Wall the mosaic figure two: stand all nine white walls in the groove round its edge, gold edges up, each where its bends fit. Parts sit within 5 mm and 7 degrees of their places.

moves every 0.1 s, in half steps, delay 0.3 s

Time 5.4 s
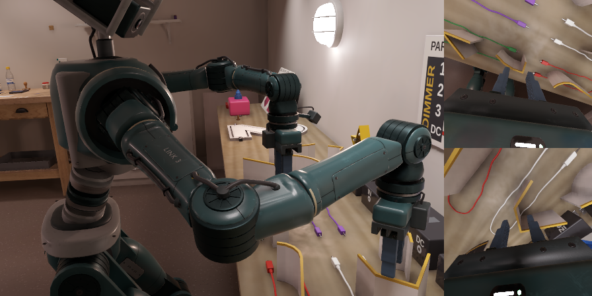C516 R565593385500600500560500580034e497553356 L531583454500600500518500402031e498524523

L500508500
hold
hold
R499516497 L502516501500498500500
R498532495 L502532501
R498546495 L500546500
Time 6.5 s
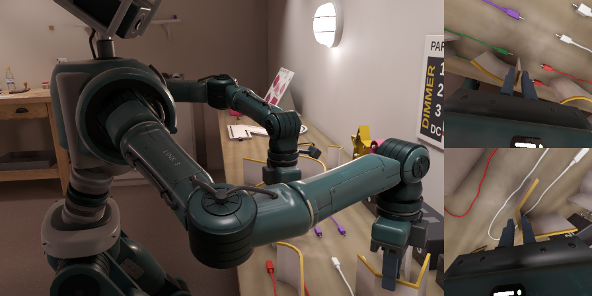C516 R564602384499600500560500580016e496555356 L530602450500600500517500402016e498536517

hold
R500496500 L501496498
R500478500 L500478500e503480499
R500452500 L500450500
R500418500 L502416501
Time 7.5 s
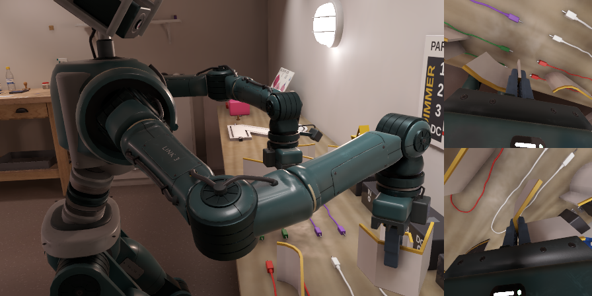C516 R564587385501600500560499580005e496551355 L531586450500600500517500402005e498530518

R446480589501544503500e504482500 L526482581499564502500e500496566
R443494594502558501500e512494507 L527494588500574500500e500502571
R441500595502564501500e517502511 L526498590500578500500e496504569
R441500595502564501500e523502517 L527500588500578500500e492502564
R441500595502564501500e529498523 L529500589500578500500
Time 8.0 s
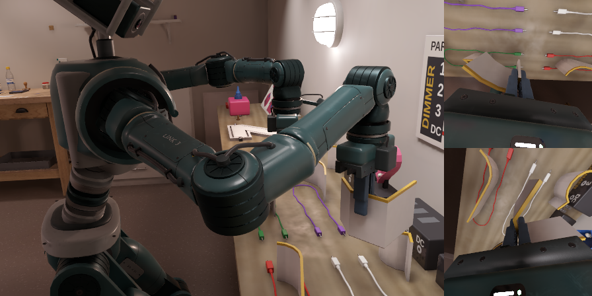C516 R554573400500600499579500562005e499543355 L535573465500600499479499402005e498522528

R441502595504564502500e535494531 L527500588500578500500
R442500593504564502500e539486533 L527502588501576498500
R442500593502566501500e547486544 L527502588501578498500
R442500593502566501500e549484552 L527502588500576500500
R442500593502564501500e552480563 L524504584500568500500
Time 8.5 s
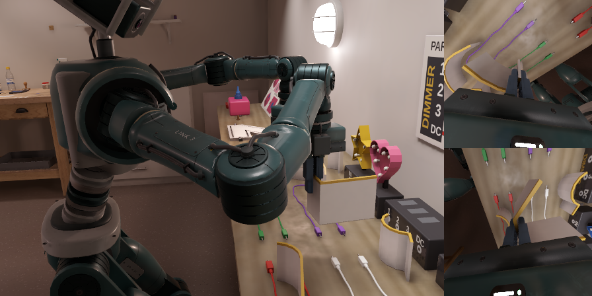C516 R539574425500600500600500508005e506542360 L542573489500600499419499441005e496523546

R442500593501564503500e554480568 L520508571501548498500
R442500593501566503500e553476582 L515510552503526499500
R442500593502566501500e549474586 L510506528502510501500
R443500592502564501500e543482592 L502502508
R441500591502564501500e537490603
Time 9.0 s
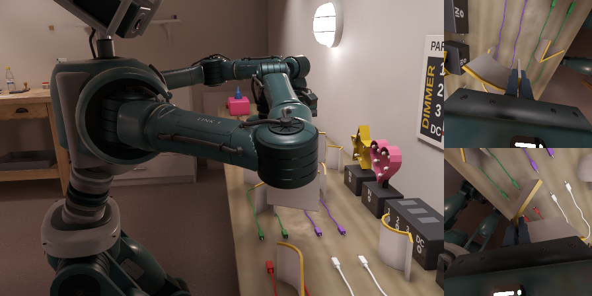C516 R523574450500600499587500450005e519538376 L549575510500600499400500494005e492525558

R443500592502566501500e530494608
R442500593500566500500e523488615
R442500593499564502500
R440502593501556503500
R442504589502546501500
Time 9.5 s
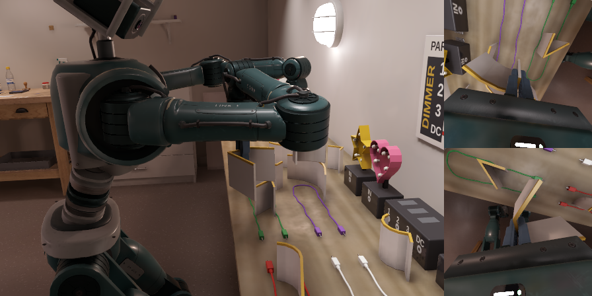C516 R507574475501600500543500410005e531533402 L549575513499600500400499496005e491525559

R454508571502530501500
R469510549502514501500
R486506525
R496502507
hold
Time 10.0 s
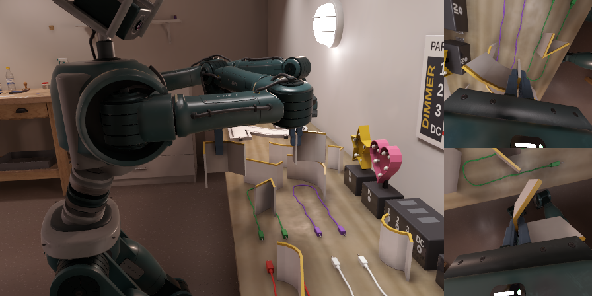C516 R493575497500600500504500400005e531530432 L549575513500600500400500496005e491525559

hold
hold
B500502500
B501503500
B502505500
B503507500
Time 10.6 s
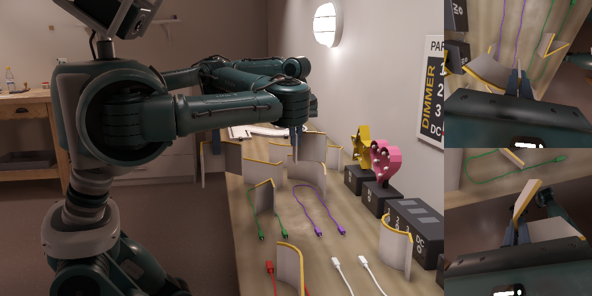C516 R492575499500600500503500400005e530531435 L549575512500600500400500496005e491525559

B503508500
B504510500
B504511500
B505513500
B506514500
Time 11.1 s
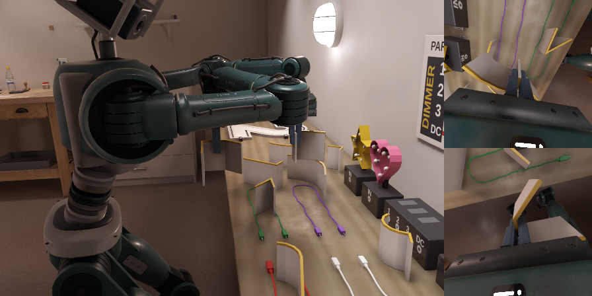C516 R492575503500600500504500400005e530531438 L549575516500600500400500496005e491525562

B507516500
B507518500
B507519500
B508520500
B509522500
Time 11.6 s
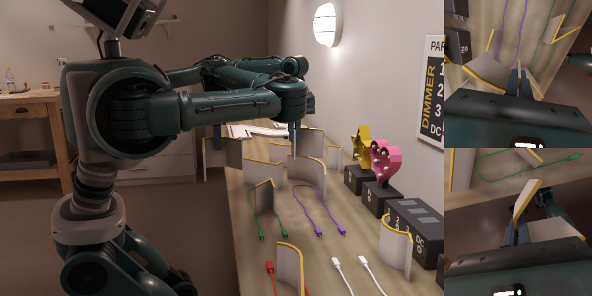C516 R493575511500600500503500400005e531531446 L550575524500600500400500496005e492525570

B510524500
B510525500
B510526500
B511527500
B511528500
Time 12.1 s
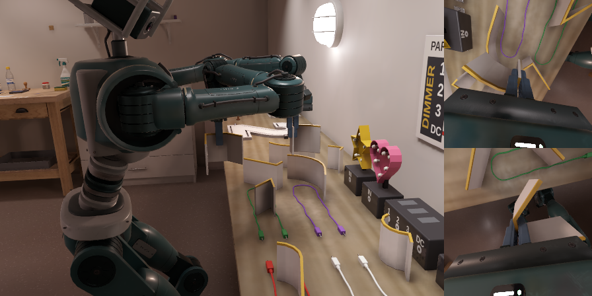C516 R494575524500600500503500400005e532531458 L551575537500600500400500496005e493525582

B512529500
B512530500
B513532500
B513533500
B514534500
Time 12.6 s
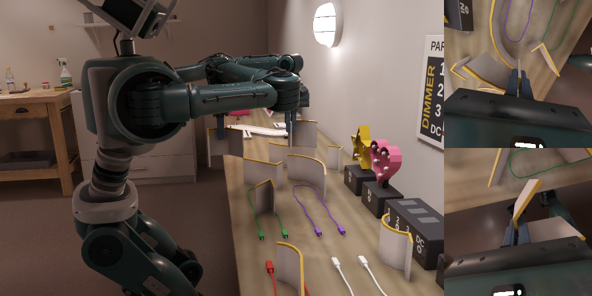C516 R496575540500600500503500400005e533531474 L553575553500600500400500496005e495525598

B514535500
B514536500
B514537500
B515537500
B515537500
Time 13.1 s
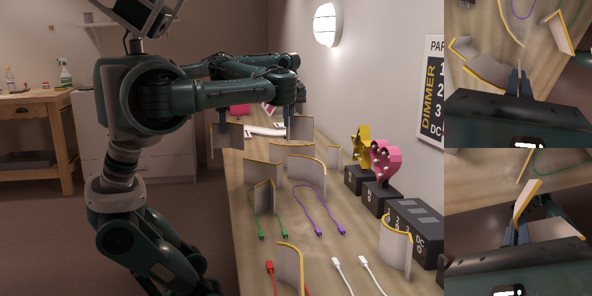C516 R497575560500600500503500400005e535531493 L554575573500600500400500496005e496525618

B516538500
B516539500
B516540500
B516540500
B516541500
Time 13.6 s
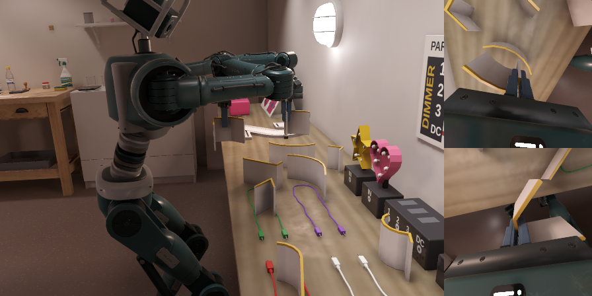C516 R499575581500600500504500400005e537531515 L556575595500600500400500496005e498525639

B516541500
B516541500
B517541500
B517541500
B517541500
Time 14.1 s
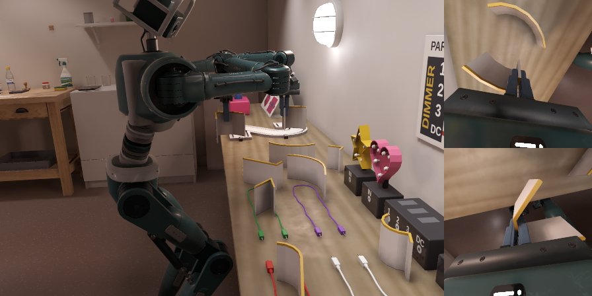C516 R501575605500600500504500400005e539531539 L558575618500600500400500496005e500525663

B516541500
B516541500
B516541500
B517541500
B517541500
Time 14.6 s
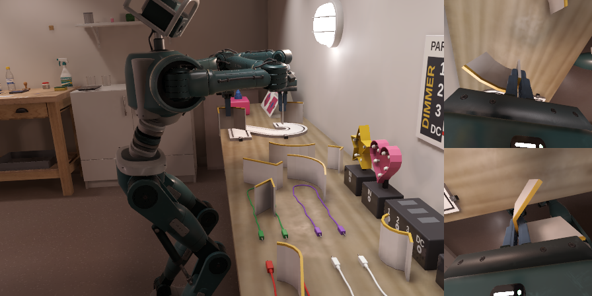C516 R503575629500600500504500400005e541531563 L560575642500600500400500496005e502525687

B516541500
B516540500
B516539500
B516538500
B515539500
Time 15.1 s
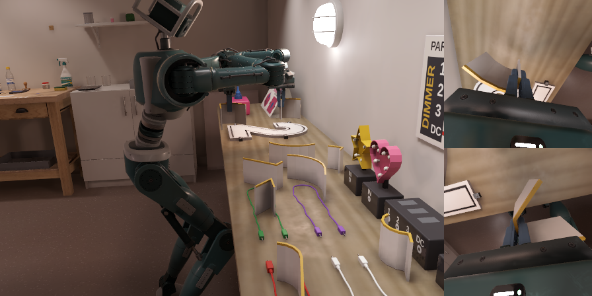C516 R505575653500600500504500400005e543531587 L562575666500600500400500496005e504525711

B515538500
B515537500
B514536500
B514535500
B514535500
